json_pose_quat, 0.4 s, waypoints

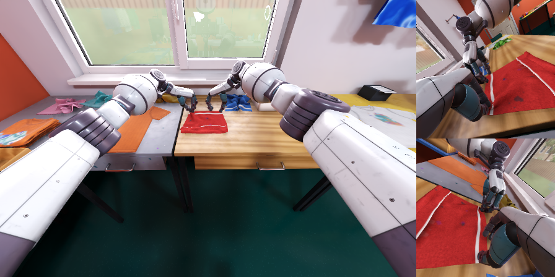R 1022 -47 787, 0 3 -100, 31 95 3, 40, tips 21 28 153, 30 88 154, 6 88 155. L 1017 101 782, 7 -26 -96, -23 94 -27, 0, tips 15 -50 151, 27 -59 154, 5 -61 153. Base. Head 0 42. Camera 266 0 1221, 74 0 -67, 0 -100 0
{"right": {"position": [1.022, -0.047, 0.787], "rotation": [0.004, -0.157, -0.988, -0.015], "gripper": 0.040, "thumb": [0.021, 0.028, 0.153], "index": [0.030, 0.088, 0.154], "middle": [0.006, 0.088, 0.155]}, "left": {"position": [1.017, 0.101, 0.782], "rotation": [0.020, -0.119, 0.984, -0.134], "gripper": 0.000, "thumb": [0.015, -0.050, 0.151], "index": [0.027, -0.059, 0.154], "middle": [0.005, -0.061, 0.153]}, "base": [0.000, 0.000, 0.000], "head": [0.001, 0.732]}

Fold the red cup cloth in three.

{"right": {"position": [1.022, -0.047, 0.777], "rotation": [0.004, -0.151, -0.988, -0.015], "thumb": [0.021, 0.027, 0.153], "index": [0.030, 0.088, 0.155], "middle": [0.006, 0.089, 0.155]}, "left": {"position": [1.017, 0.100, 0.781], "rotation": [0.022, -0.119, 0.981, -0.151], "thumb": [0.023, -0.070, 0.144], "index": [0.029, -0.046, 0.148], "middle": [0.006, -0.055, 0.151]}, "head": [-0.005, 0.735]}
